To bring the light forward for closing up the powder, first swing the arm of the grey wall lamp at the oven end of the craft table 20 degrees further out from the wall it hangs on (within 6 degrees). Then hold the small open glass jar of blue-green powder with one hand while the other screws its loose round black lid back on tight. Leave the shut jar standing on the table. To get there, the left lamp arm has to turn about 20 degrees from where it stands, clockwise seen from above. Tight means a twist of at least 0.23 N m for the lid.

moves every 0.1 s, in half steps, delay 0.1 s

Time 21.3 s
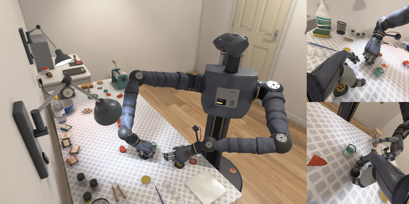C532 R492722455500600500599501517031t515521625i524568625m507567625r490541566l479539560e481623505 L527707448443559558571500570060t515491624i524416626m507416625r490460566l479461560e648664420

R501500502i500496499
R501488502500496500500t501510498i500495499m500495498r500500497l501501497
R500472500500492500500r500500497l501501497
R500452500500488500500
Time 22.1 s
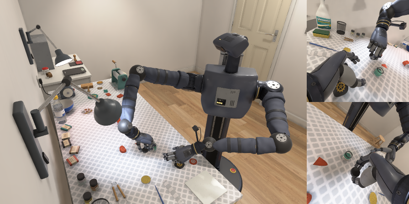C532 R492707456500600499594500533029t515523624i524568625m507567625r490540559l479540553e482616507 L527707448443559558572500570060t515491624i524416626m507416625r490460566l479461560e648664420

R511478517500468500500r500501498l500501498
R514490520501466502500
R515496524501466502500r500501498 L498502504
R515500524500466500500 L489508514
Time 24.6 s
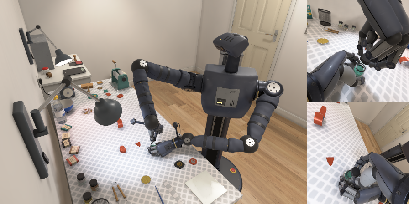C532 R503704473500600500519500598029t515523624i524568625m507567625r490542556l478541551e485607506 L504720472443559557571500570048t515485624i524422626m507422625r490460566l479461560e627687443

R502512499498466501500 Lt500496500i500506500m500505500
R502512499500466500500 Lt500496500i500506500m500505500
R500510500500470500500 Lt500496500i500506500m500505500
R500508500500474500500 Lt500499500i500506500m500501500
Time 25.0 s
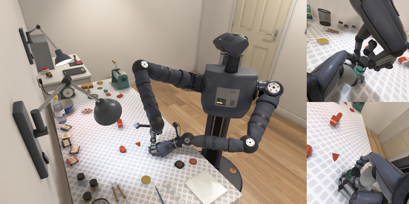C532 R504706473500600500495500600029t515523624i524568625m507567625r490542556l478541551e487606501 L504720472443559557571500570038t515481625i524429626m507428626r490460566l479461560e627687443

R501506502500480500500 Lt500501500i500506500
R503506500500484500500 Lt500497499i500502499m500502499
R500504500500488500500 Lt500491499i499502499m499504499r500499498l500500498
R500502500 Lt500489499m499504499r500500497
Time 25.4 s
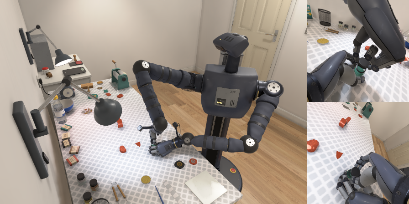C532 R504708473500600500480500598029t515523624i524568625m507567625r490542556l478541551e488606499 L504720472443559557571500570037t515482624i524432626m507429625r490460566l479461560e627687443

Lt500492499l501500497
Li500504499m500504499r500500497
Lr500500497l501499497
Lt500492499r500500497
Lr500500497l500500498
Lr500500497l500500498
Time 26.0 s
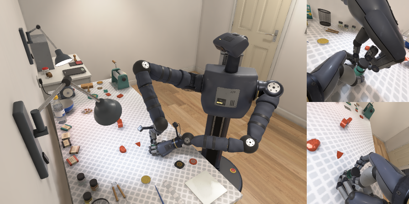C532 R504708473500600500479500598029t515523624i524568625m507567625r490542556l478541551e488606499 L504720472443559557571500570035t515481624i524432625m506429625r490460561l479460555e627687443

R502504499 Lm500505499l500500498
R502508499 Lt500491499r500499498l500499498
R502508499
R500506500 Ll500499499
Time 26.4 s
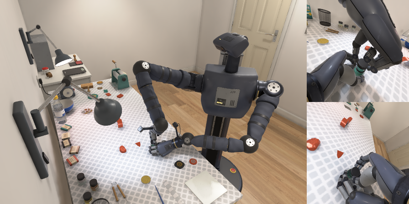C532 R504709473500600500479500598029t515523624i524568625m507567625r490542556l478541551e488607498 L504720472443559557571500570035t515481625i524432625m506429625r491460558l479460553e627687443

R501508502 Lt501490498i499504499r499499499l500499499
R501508502
R500508500 Ll500499499
R500506500 Lr500499499
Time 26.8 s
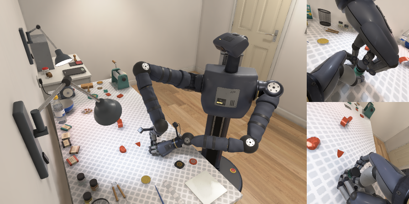C532 R504711473500600500479500598029t515523624i524568625m507567625r490542556l478541551e488608497 L504720472443559557571500570035t516480624i524431625m506429625r490459557l478458552e627687443

hold
Lt500490498i499505499m500506498r500499499
R500502500 Lr500499499
hold
R500502500500502500500
R500502500500516500500
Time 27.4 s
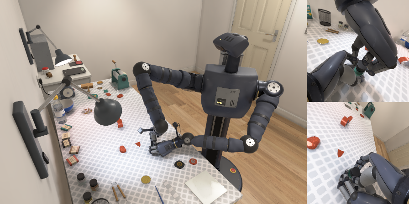C532 R504711473500600500479500598029t515523624i524568625m507567625r490542556l478541551e488608497 L504720472443559557571500570035t515480624i523432625m506429625r490457556l478458551e627687443

R502502499500536500500
R500500497500564500500
R500500497500586500500
R497502497499594498500
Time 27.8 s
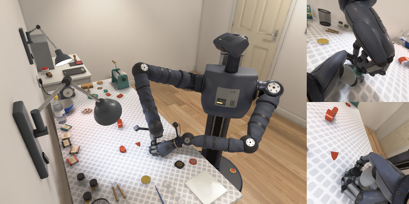C532 R504711472500600500523500597029t515523624i524568625m507567625r490542556l478541551e485610501 L504720472443559557571500570035t515480624i523432625m506429625r490457556l478458551e627687443

R497502497499596498500e472528561
R497502497500596500500
R497502497500596500500
R497500497498596501500
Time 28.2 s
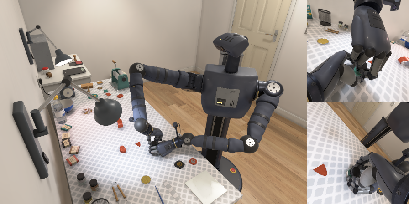C532 R504712472500600500576500566029t514524624i524568625m507567625r490542556l478541551e481614511 L504720472443559557571500570034t515480624i523431625m506429625r490457556l478458551e627687443

R497500497498594501500
R499502498500584500500i499494499r499501500l500501500e489536594
R497502500500574500500
R499502498498570501500e505504566
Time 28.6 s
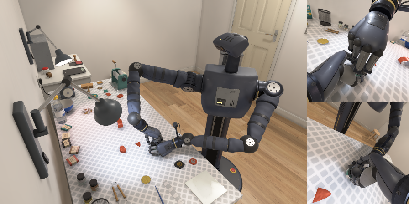C532 R504712472500600500600500505029t515524624i524568625m507567625r490543556l478541551e478620530 L504720472443559557571500570034t515480624i523431625m506429625r490457556l478458551e627687443

R499502498498574501500e514462540
R499500498500578500500 L501500502
R497500500500584500500
R496502501498590501500
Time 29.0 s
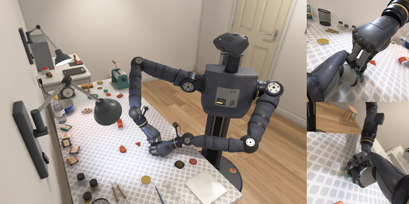C532 R504712471501600500587500451029t515523624i524568625m507567625r490543556l478542551e480615540 L504720472443559558571500570034t515479624i523431625m506429625r490457556l478458551e627687443

R494502502500574503500
R496500501500548503500
R497500500500524500500
R497500500500508500500
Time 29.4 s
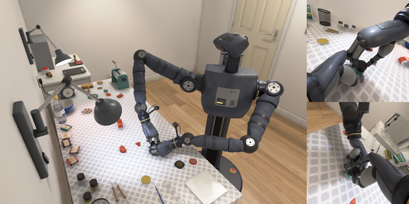C532 R503712472500600500555500416029t515523624i524568625m507567625r490543556l478542551e485606543 L504720472443559558571500570034t515479624i523431626m506429625r490457556l478458551e627687443

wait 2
R499500498t501508499i499495499m499496499
R499498498t500503500i500498500m500498500 Lt500483497i499510498m500511497r500500501
R500496500t500499500i500501500m500501500 Lt501473493i499515496m499515494l501501501
R501494502500494500500t500498500i500502500m500502500 Lt502470491i498516495m499517493
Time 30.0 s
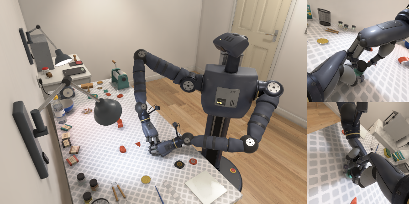C532 R503712472500600500553500415029t515523624i524568625m507567625r490543556l478542551e485605544 L504720472443559558571500570034t516479624i523431626m507429625r490457556l478458551e627687443

R503492500500482500500t500498500i500503500m500503500 Lt502469491i498517495m499518493
R503492500500466500500 Lr500499499l500499499
R503496500500438500500t500500499 Lt502469490
R501500502500412500500 Lt502468490i498515496
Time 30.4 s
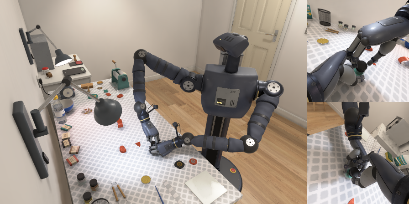C532 R503710472500600500568500427035t515521624i524571626m507570625r490543556l478542551e484608543 L504720472443559557571500570033t515480624i524433625m506430625r490457556l478458551e627687443

R500502500500412500500t500501500i500501500m500502500r500498503l501498502
R500500500500424500500t500500501r500497504l501497503e476572486
R501498502500432500500r501497504l500498505
R500500503501440502500r500499505l500499504e485552476
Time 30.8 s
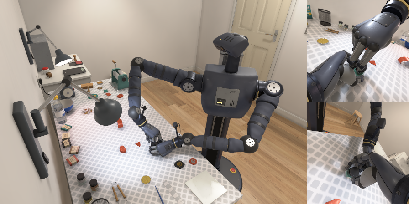C532 R503710472500600499597500474035t515521624i524572626m507572625r490541559l479540553e480618540 L504720472443559557571500570033t515480624i524433625m506431625r490457556l478458551e627688443

R498500501501444502500r500500504l500500503e494500445
R502500499502444499500r500501503e502462426
R503498497502440499500m499500500l501500502
R502500499500424500500r500500501
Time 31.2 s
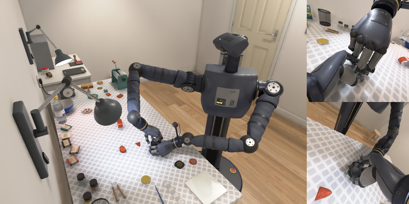C532 R503710472500600500598500518036t515521625i524572626m507572625r490540564l478539557e478620530 L504720472443559557571500570033t515479624i524433625m506430625r490457556l478458551e627688443

R500500500500406500500r500500501
R500500500500396500500
R502498499500396500500
R503498500500396500500 Lm500516494
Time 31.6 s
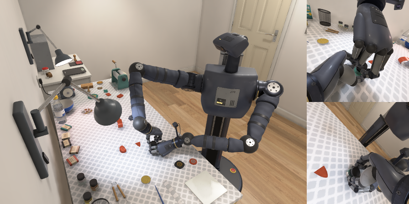C532 R503710472500600500566500575036t515521625i524572626m506572625r490540565l479539559e481614511 L504720472443559557571500570033t515479624i524433625m506430625r490457556l478458551e627688443

R500500500500402500500
R500504500500426500500
R500508500500454500500
R500510500500480500500
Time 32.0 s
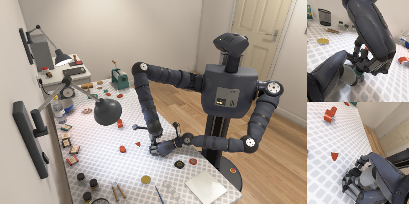C532 R503711472500600500499500600036t515522625i524572626m506572625r490540565l479539559e487609499 L504720472443559557571500570033t515479624i524433625m507430625r490457556l478458551e627688443

R500508500
R500504500500500500500
R500500500
hold
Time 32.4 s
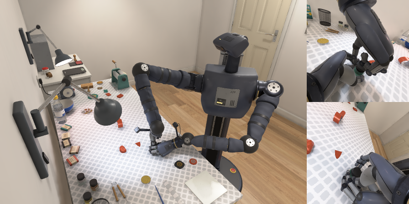C532 R503712472500600500494500600036t515522625i524572626m506572625r490540565l479539559e487609498 L504720472443559558571500570033t515479624i524433625m507430625r490457556l478458551e627688443

hold
Rt500505500i499494500m500495500r500500501l500500501
Rt500506500
Ri500494500m500495500
Rt500502499i500498499m500499499
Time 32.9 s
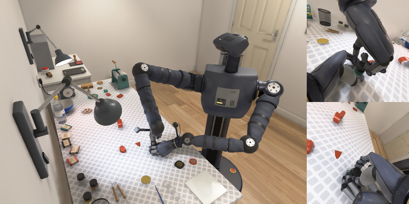C532 R503712472500600500494500600030t515524625i524568626m506570626r490540566l479539559e487609498 L504720472443559557571500570033t515479624i524433625m507430625r490457556l478458551e627687443

Rt501514496i499493498m500493497r500500499l500500499 Lt504468489i497515495
Rt502526491i498488496m500488495r500500497l501500497
R500500500500504500500t503532488i498484495m500485494
R500498500500516500500r500500497
R501498502500536500500t503529489m500484494r500500497l501500497
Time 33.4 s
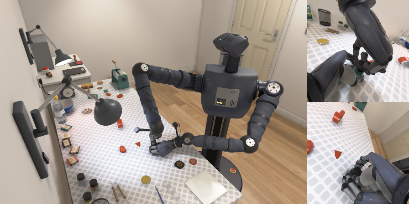C532 R503712472500600500499500600026t515527624i524567625m506570625r490540563l479539557e487609498 L504720472443559557571500570033t515479624i524433625m507430625r490457556l478458551e627688443

R501500502500564500500e483518530
R500500500500586500500r500500497
R500500500500596500500r500500497l500500498
R500498500500596500500
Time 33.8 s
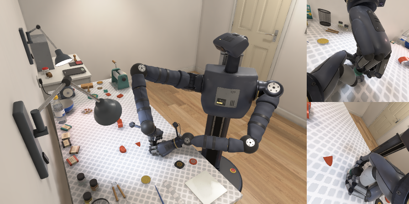C532 R503712472500600500554500584026t514527624i525567625m507570625r490540559l480539554e482613507 L504720472443559557571500570033t515479624i524433625m507430625r490457556l478458551e627687443

R500498500500596500500e476528581
R502498499498596501500t505530489r499501498l500501499
R500500500498594501500 L501502502502500499500
R498498501498590501500e490546611
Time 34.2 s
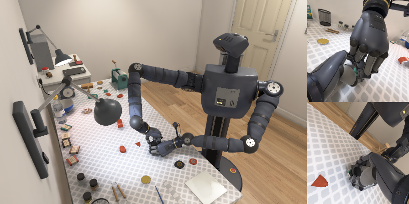C532 R503712472500600500593500536026t515527624i525567625m507570625r490540558l479540552e479618520 L504720472443559558571500570032t516479624i524433625m507430625r490457556l478458551e627688443

R500498500500580500500r500501499l500501499e497540595
R503500497500566500500e505504560
R502498496498556501500
R499498496498550501500t507530489r500502499l500501499
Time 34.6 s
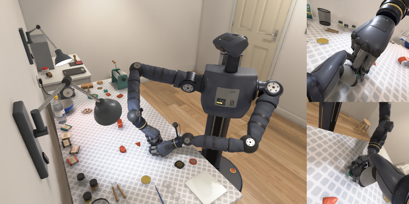C532 R504712472500600500597500476026t512527624i525566625m508570625r490541557l478541551e479622540 L504720471443558558571499570032t515478624i524432626m507429625r490457556l478458551e627687442

R499498498501544502500
R497498500500538503500 Lt503470491i498517495m498518493
R496500498498532501500t510529489m498482493
R496498498498526501500 L500502503
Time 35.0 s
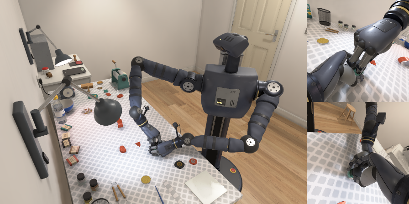C532 R504712473500600500588500452026t511527624i525565625m508570625r490543556l478542551e481616542 L504720472444558558572499570032t515477624i524431626m507428626r490457556l478458551e627687442

R496498498500522503500
R496498498500518503500t512530489 Lt505472492i497518494m499520492
R496498498498512501500
R496498498498510501500
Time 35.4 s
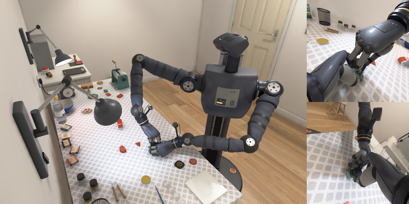C532 R504712473500600500580500440025t513527624i525564625m507570625r490543556l478542550e482612543 L504720472444558558572499570032t514477623i524431626m506428626r490457556l478458551e627686442

R497498497500508503500
R497498497501506502500
hold
R496498498498504501500
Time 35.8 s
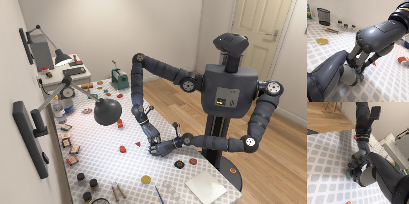C532 R504712473501600501577500436025t514527624i525564625m507570625r490543556l478542550e482611543 L504720472444559559572499570032t515477624i524431626m506428626r490457556l478458551e627686442

hold
R496498498500502503500t511530489
hold
hold
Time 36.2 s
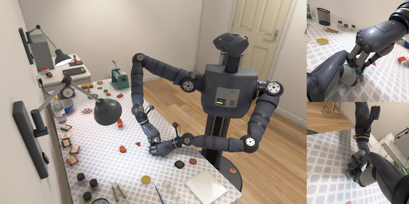C532 R504712473501600500576500436025t514528624i525564625m507570625r490543556l478542550e483611543 L504720472444559558572499570032t515477624i524431626m506428626r490457556l478458551e627686442

hold
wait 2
R496498498498494501500t506517495i498493498m499489496 Lt506472492i497519494
R496498498498486501500t500502500i500499500m500499500
R495496497500476503500t500499500i500501500m500501500
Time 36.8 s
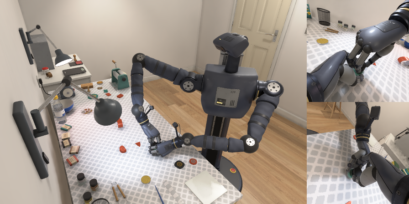C532 R504712473501600500578500437025t515527624i525564625m507570625r490543556l478542550e482611543 L504720472444559558572499570032t515477624i524431626m506428626r490457556l478458551e627686442

R497494497501470502500t500498500i500503500m500503500
R499494496501466502500t501497500i500504500m500503500
R500496497500462500500t500493500i499507500m500506500r500499502l500499501 Lt500471491
R499498498500460500500i499507500m500503499r500498504l500499503 Lt498470490i498517494m500516493
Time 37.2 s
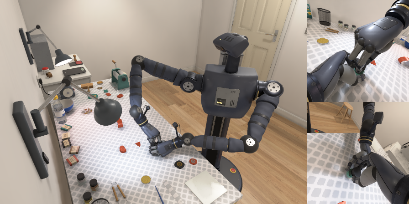C532 R504711472500600500590500457033t515523625i525568625m507574626r490543556l478542551e480616541 L504720472444559558571499570032t520479624i524432625m505431625r490457556l478458551e627687443

R500500500500462500500m499499499r500497505l501498506
R501504502500464500500t500499500r500499506
R501506502500468500500t500501500r500499504l500499502
R500506503501478502500m501500501r500500504l500500502 Lt500468490i498514496m500514494
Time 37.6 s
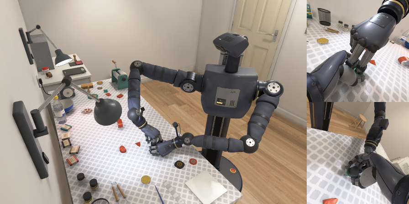C532 R503711471500600500598500483041t515518624i524574625m505573625r490540562l479539556e478625539 L504720472443559558571500570032t517480624i524434625m506432624r490457556l478458551e627688443

R501504504501488502500r500500502l501499502
Rr500500502
Rl500500502
Rm501502500r500500501l500500501
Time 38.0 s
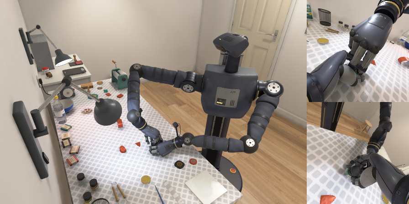C532 R503712472500600500599500490039t515519624i524575625m506573625r490540565l479539558e478626539 L504720472443558557571500570032t517480624i524434625m506431624r490457556l478458551e627688443

hold
Rt500505500i499497501m501496500l500500501
R504502502i499496501m500495500
Rt500505500i500495500m500495500 Lt500468490m500515495
Rt500505500i500494500m500500499
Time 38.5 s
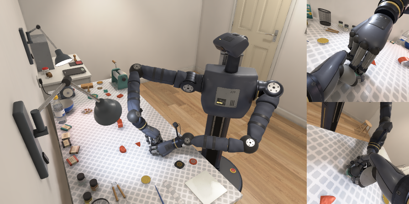C532 R504712472500600500599500490032t515523624i523572626m506569626r490540566l478539560e478626539 L504720472443558558571500570032t517480624i524434625m506431624r490457556l478458551e627688443

R501502502i500498500m500501500
Rt501510497i499494498m500494498r500500499l501501499
Rt502521493i498488496m500488496r500500497l501500497
Rt503530489i498483495m500484494
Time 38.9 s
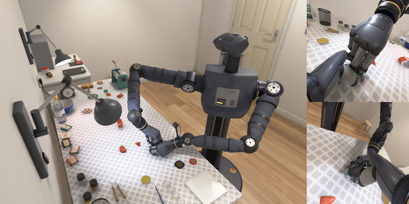C532 R504712472500600500599500490028t515526624i524570625m506567625r490540565l479539559e478626539 L504720472443558558571500570033t515480624i524434625m507431625r490457556l478458551e627688443

Rr500500497l501500497
Rr500500497l501500497
Ri498484496
Rr500500497l500500498
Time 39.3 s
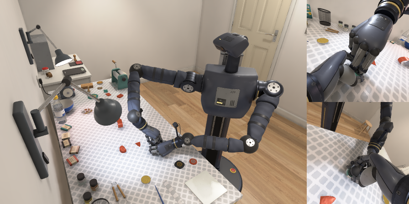C532 R504712472500600500600500490026t514526624i524569625m506566625r491540561l480539555e478626539 L504720472443558558571500570033t515480624i524434625m508431625r490457556l478458551e627688443

Rr500500497l500500498
R501500502500502500500
R500500500500514500500t504529489r500501498l500501498
R500500500501526502500
R500500500501530502500
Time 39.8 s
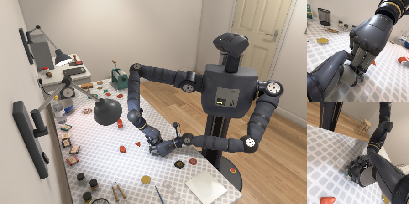C532 R504712472501600500599499486026t514526624i524569625m507566625r491540558l479539553e478625540 L504720472443558558571500570033t515480624i524434625m508431625r490457556l478458551e627688443

R500500500500528500500t506529489r499501499l500501499
R500500500498526501500
R500498500500522503500 Lt505467490
R498498501500518500500t510528490i497484495m499485494r500501499l500501499
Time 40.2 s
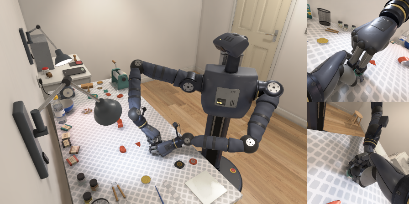C532 R504712472500600500593500464026t511527623i525569625m507567625r490541557l479541551e480618541 L504720472444559558572500570032t513479624i524434625m508430625r490457556l478458551e627687443

R497500500500516500500
R500498500500514500500
R500498500500512500500t512529489r500501499 Lt506468490m498517493
R500500500500508500500
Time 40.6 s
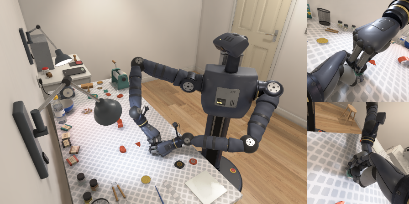C532 R504712472500600500589500455026t511527624i524569625m507567625r490542556l478542551e480616542 L504720472444559558572499570032t513479624i524433625m508430626r490457556l478458551e627687443

R500500500500506500500
Lt507468490m498518493
R500498500500504500500t513529489m498484493
hold
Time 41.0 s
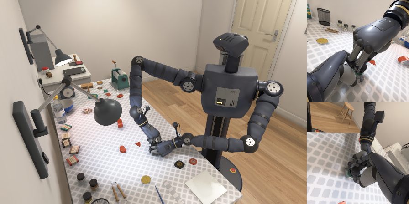C532 R504712472500600500588500452026t511527623i524569625m507567625r490543555l478542550e481615542 L504720472444559558572499570032t513479624i524433625m507430626r490457556l478458551e627687443

hold
R500498500500484500500t511522493i498488497m500490496 Lt506475494i498511497m500513495
R500498500500468500500t504508498i499496499m501497499 Lt502491499i499504499m500505499
R503498500500464500500t499499500i500501500m501501500 Lt500501500i500499500m500499500
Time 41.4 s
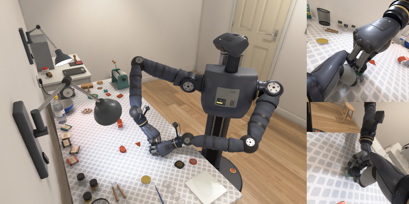C532 R503712472500600500590500456025t512527624i525569625m505566624r490543555l478542550e480616542 L504720472444559558572500570033t514479624i524433625m506430625r490457556l478458551e627687443

R501498502500468500500t498498500i500502500m500503500 Lt499502500i500498500m499497500
R500496500500476500500t499497500i500503500m500503500 Lt499502499i500496500m500496500
R500492500500484500500t499497500i500503500m500504500 L502498499t499503499i500496500m500495500
R500484500501490502500t502488500i499511500m500513500r500498504l500499504 L502496499t500509500i500486500m500489500r500502503l500502503
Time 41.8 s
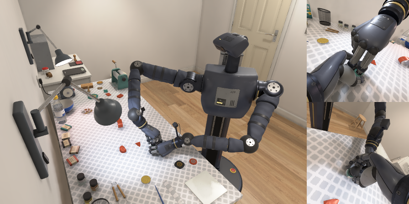C532 R504712472500600500597500478031t511524624i525572626m505568625r490543555l478542550e479623541 L504720472443559558571500570039t514483624i524431625m506428625r490457556l478458551e627687443

R500476500501494502500t503487500i499511500m500514500r500499503l500499503 L505496496t501512500i500483500m500486500r500501503l500501503
R500462500500494500500i499507499r500498507l501498506 L511494491t501509500r500502506l501502506
R500452503500494500500t502495500i500502499m501504500r500499504l500499503 L517490483r500501503l500501503
R490444510500494500500 L525482474
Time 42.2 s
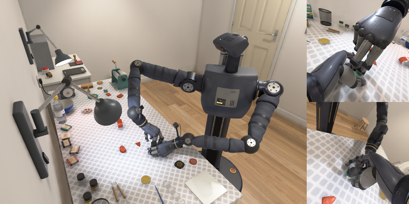C532 R503706472500600500599500484055t514512624i524583625m506582625r490541559l478540554e479620540 L505720470443559558571499570064t515493624i524414626m506414625r490458559l478459554e628687442

R481440521500492500500i500500501r500500502l500500502 L533476465r500500502l500500502
R473442527500492500500r500500502 L538464464
R470450532500494500500r500500502 L538456464t500499500
R471458531500494500500r500500502l500500502 L533454468r500500502l500500502
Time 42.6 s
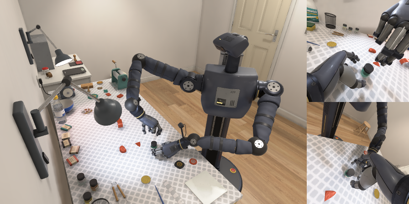C532 R499693477500600499599500490058t514510624i524583626m507583625r490540564l478540558e484608545 L513713463443559558571499570067t515495624i524413625m506412625r490459563l478460558e637682433

R475464526502494499500r500500502 L527458473
R480472519 L519466479r500500502
R484480515501498502500l501500501 L515476483l501501501
R492488509501498502500 L508486491r500501501
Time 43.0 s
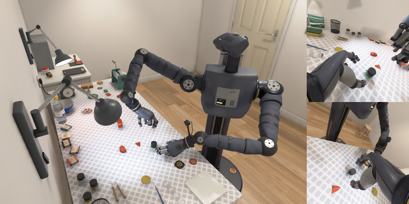C532 R494686482500600499600500493057t515510624i524583626m507583625r490540566l478540559e487604548 L518705457443559558571499570066t515494624i524413625m506412625r490459565l478460559e642676427

hold
hold
hold
hold
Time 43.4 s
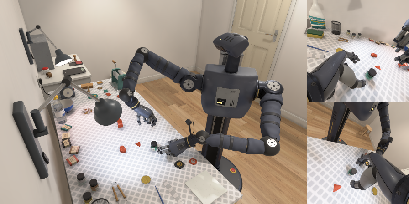C532 R493685483500600500600500494057t515510624i524582626m507583625r490540566l479540560e487603548 L519704456443559558571499570066t515494624i524413625m506412625r490460566l479461560e642676427

L501500502
hold
hold
hold
